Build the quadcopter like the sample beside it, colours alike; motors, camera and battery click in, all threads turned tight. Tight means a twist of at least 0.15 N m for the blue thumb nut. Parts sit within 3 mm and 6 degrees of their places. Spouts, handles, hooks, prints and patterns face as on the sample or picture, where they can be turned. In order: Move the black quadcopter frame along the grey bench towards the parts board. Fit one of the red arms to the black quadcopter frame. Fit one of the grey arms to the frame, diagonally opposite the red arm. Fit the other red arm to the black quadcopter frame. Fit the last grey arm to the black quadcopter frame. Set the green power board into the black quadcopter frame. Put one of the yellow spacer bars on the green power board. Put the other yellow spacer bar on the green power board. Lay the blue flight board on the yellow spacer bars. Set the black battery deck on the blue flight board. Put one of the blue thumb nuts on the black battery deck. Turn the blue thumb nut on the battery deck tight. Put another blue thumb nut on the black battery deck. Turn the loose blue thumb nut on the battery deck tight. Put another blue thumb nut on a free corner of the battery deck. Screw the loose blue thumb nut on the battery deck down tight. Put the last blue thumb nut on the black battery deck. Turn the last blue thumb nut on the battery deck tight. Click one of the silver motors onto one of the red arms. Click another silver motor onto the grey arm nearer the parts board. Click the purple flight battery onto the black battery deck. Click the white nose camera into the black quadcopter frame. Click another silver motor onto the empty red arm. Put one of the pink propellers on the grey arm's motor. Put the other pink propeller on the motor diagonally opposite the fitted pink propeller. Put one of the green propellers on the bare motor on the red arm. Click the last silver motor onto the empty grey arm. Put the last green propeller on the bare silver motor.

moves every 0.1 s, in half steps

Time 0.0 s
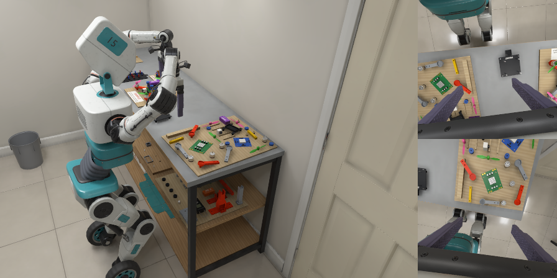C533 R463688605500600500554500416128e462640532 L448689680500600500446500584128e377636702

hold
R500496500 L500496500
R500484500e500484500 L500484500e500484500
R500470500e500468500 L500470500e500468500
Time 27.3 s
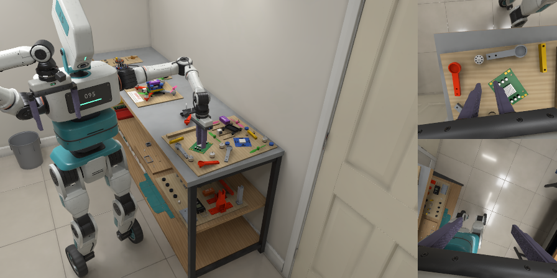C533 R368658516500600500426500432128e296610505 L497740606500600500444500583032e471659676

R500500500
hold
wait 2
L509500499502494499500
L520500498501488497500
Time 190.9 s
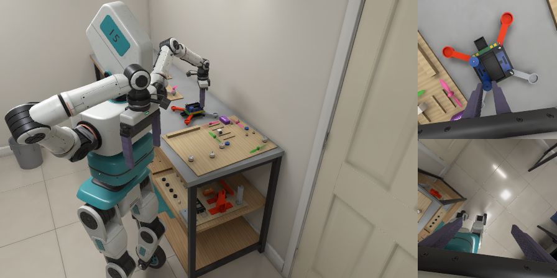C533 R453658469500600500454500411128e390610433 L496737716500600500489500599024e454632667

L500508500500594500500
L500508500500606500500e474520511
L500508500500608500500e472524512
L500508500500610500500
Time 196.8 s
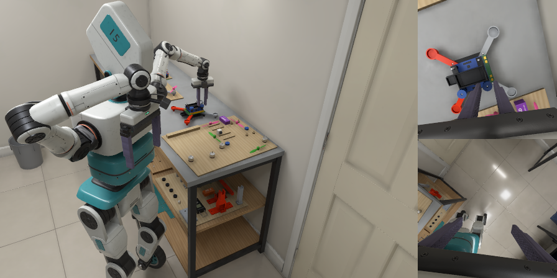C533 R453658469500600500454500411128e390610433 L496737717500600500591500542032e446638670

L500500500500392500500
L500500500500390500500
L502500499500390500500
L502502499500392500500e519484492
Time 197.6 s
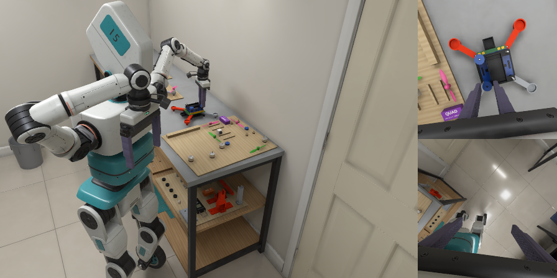C533 R453658469500600500454500411128e390609433 L496738717500600500462500593032e455631666

L500500500500478500500
hold
hold
L500500500500500500468
hold
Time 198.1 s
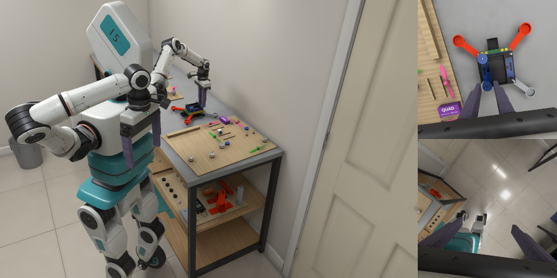C533 R453658469500600500454500411128e390609433 L496738717500600500453500588032e456631666

hold
hold
hold
hold
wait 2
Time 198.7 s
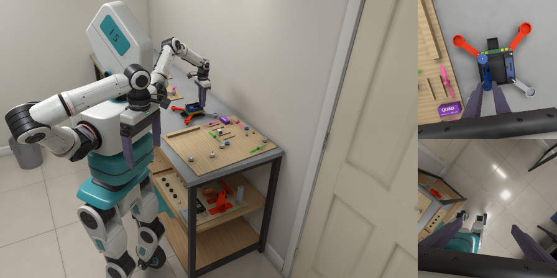C533 R453658469500600500454500411128e390609433 L496738717500600500453500588024e456631666

L500504500500518500500e489508505
L500506500500538500500
L500508500500570500500
L500508500500598500500
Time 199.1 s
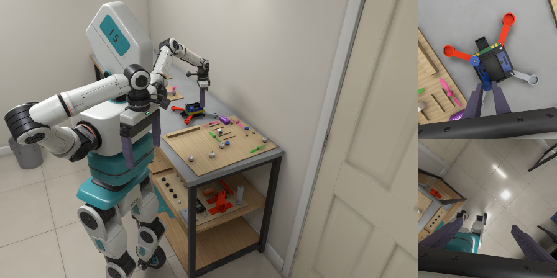C533 R453658469500600500454500411128e390610433 L496738716500600500480500598024e453633667

L500508500500610500500
L500508500500612500500e474522511
L499508498500612500500e472524512
L499508498500612500500
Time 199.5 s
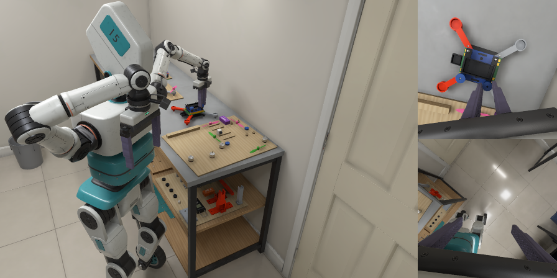C533 R453658469500600500454500411128e390610433 L496738716500600500566500575024e448637669

L500508500500612500500
L500508500500614500500
L500508500500614500500
L500508500500612500500e481524508
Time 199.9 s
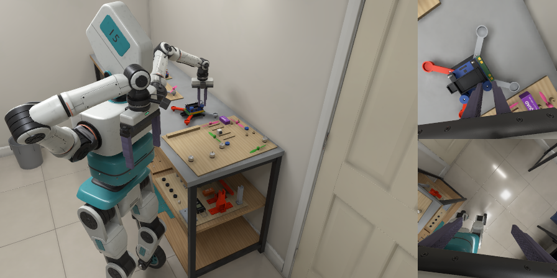C533 R453658469500600500454500411128e390610433 L496738716500600500600500501024e445640670

L500508500500612500500e481526508
L500508500500614500500e485522506
L500508500500614500500e486520505
L500508500500612500500e488518504
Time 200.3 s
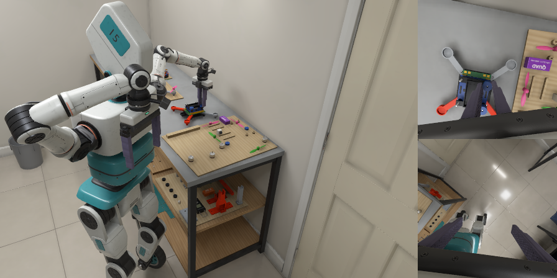C533 R453658469500600500454500411128e390610433 L495738716500600500568500426024e441644672

L500508500500612500500e488520504
L500508500500612500500
L500508500500614500500
L500508500500614500500
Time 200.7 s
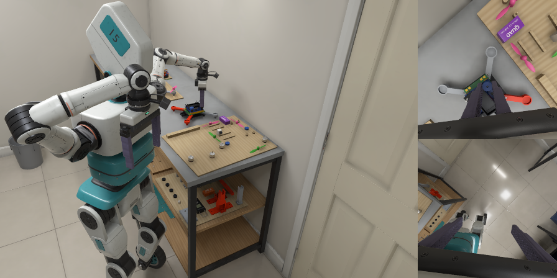C533 R453658469500600500454500411128e390610433 L495738716500600500490500400024e439648672

L500508500500612500500
L500508500500612500500e489520502
L500508500500612500500e489522502
L500508500500614500500e491518501
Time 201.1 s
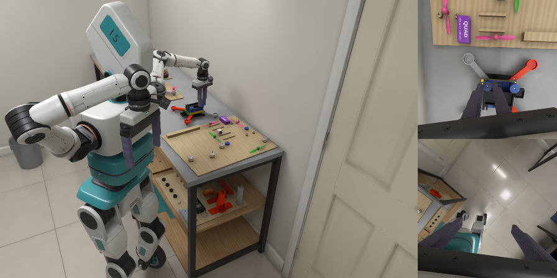C533 R453658469500600500454500411128e390610433 L495738717500600500427500432024e438651673

L500508500500614500500e494516502
L500508500500612500500
L500508500500612500500
L500506500500608500500
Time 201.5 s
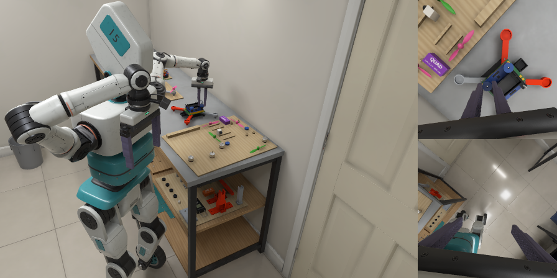C533 R453658469500600500454500411128e390610433 L496738717500600500402500519024e437653673

L500504500500584500500
L500500500500554500500
L500500500500526500500
hold
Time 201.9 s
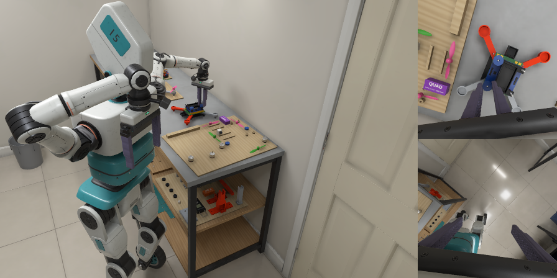C533 R453658469500600500454500411128e390610433 L496738717500600500414500551024e437654673

L500500500500502500500
Le498508501
hold
hold
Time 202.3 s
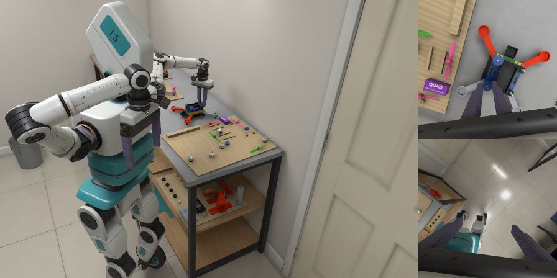C533 R453658469500600500454500411128e390610433 L496738717500600500414500551024e436655673

L500500500500500500510
L500500500500500500508
hold
hold
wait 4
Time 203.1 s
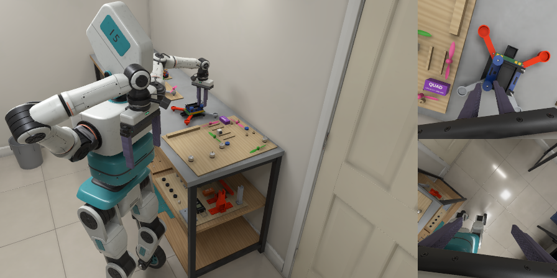C533 R453658469500600500454500411128e390610433 L496738717500600500414500551032e436655673

L500498500500454500500
L500498500500408500500
L500498500500392500500
L500500500500392500500e498492497
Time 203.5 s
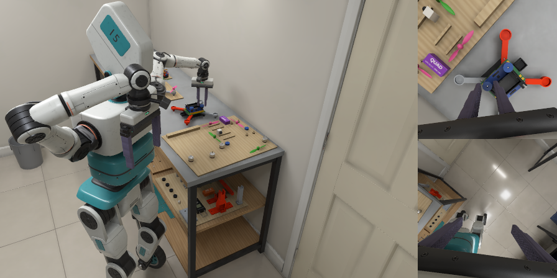C533 R453658469500600500454500411128e390610433 L496737717500600500400500500032e437653673

L500500500500392500500
L500500500500390500500
L500500500500390500500
L502500499502390499500e502490499
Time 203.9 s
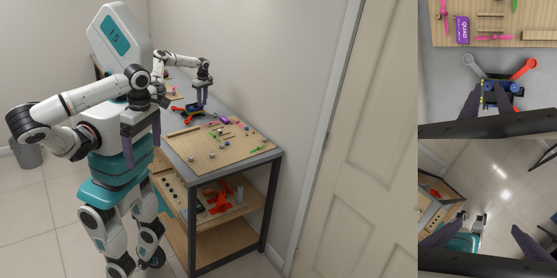C533 R453658469500600500454500411128e390610433 L496737717500600500432500427032e438650673

L500500500500392500500
L500500500499392498500
L500500500500390500500
L500500500500390500500e505486497
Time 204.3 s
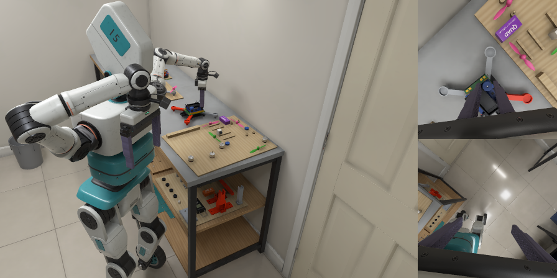C533 R453658469500600500454500411128e390610433 L496737716500600500508500400032e439647672

L500500500500392500500
L498500501500392500500
L500500500500390500500e508486497
L500500500500390500500
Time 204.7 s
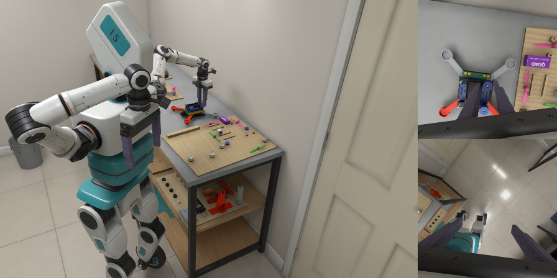C533 R453658469500600500454500411128e390610433 L496737717500600500578500438032e441644672

L499500498500392500500
L500500500500392500500
L500500500500390500500e514484495
L500500500500390500500
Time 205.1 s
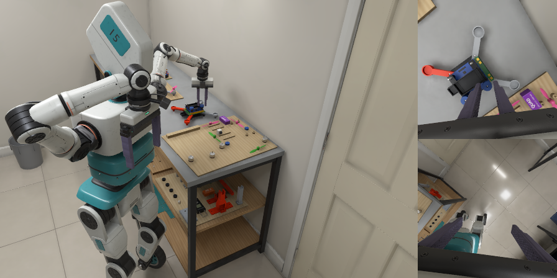C533 R453658469500600500454500411128e390610433 L496737716500600500599500515032e444640670

L500500500500392500500
L500500500500392500500e518484495
L500500500500390500500
L500500500500390500500
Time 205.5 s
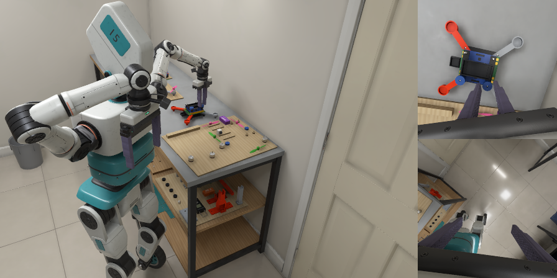C533 R453658469500600500454500411128e390610433 L496737716500600500565500576032e448636669

L500500500500392500500e520486494
L502500499500392500500
L500502500499390498500
L500502500499398498500
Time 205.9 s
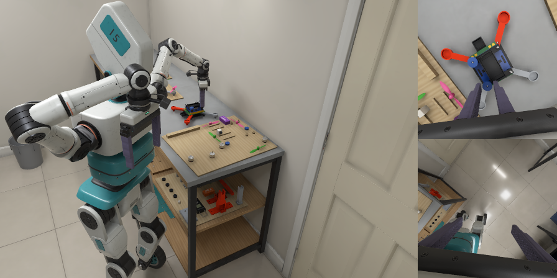C533 R453658469500600500454500411128e390610433 L496738716500600500477500597032e453632667

L501500502500438500500
L500500500498478501500
hold
hold
